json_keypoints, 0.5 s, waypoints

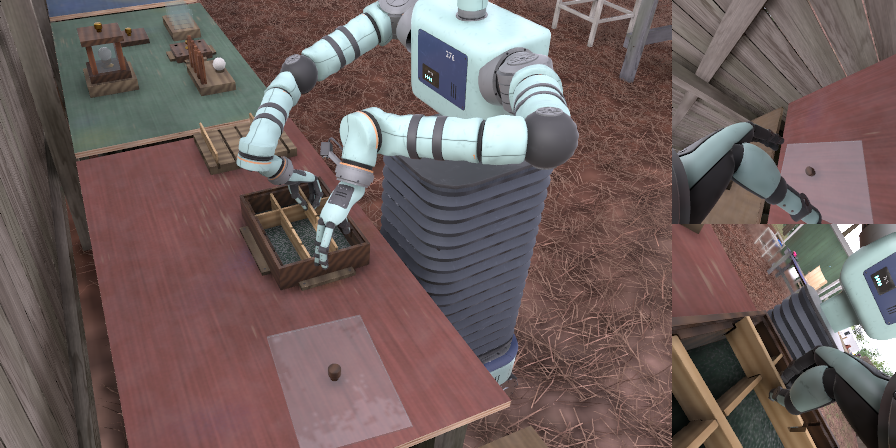R 430 -12 64, -9 19 -98, -99 -9 8, 0, tips 15 35 103, 18 47 105, 3 45 105. L 535 325 233, 0 0 -100, -81 -58 0, 81, tips 13 10 103, 18 -89 104, 3 -90 105. Base. Camera 912 1065 922, -36 -70 -61, -89 46 0
{"right": {"points": [441.3, -34.9, 181.4, 440.1, -11.2, 63.3, 420.2, -13.0, 64.8], "thumb": [15.1, 34.8, 103.3], "index": [17.7, 46.9, 104.9], "middle": [3.0, 45.3, 104.8]}, "left": {"points": [534.9, 324.7, 352.7, 494.0, 295.7, 232.7, 575.8, 354.2, 232.8], "thumb": [12.7, 10.3, 103.3], "index": [17.8, -89.0, 104.3], "middle": [3.4, -89.5, 105.2]}, "base": [0.0, 0.0, 0.000]}

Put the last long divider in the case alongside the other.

{"right": {"points": [440.9, -41.6, 173.0, 439.8, -10.8, 56.6, 419.9, -12.8, 58.0], "thumb": [15.4, 68.8, 80.3], "index": [15.4, 20.4, 89.0], "middle": [4.5, 31.2, 96.3]}, "left": {"points": [535.1, 325.2, 352.5, 494.1, 296.2, 232.5, 576.0, 354.7, 232.6]}}
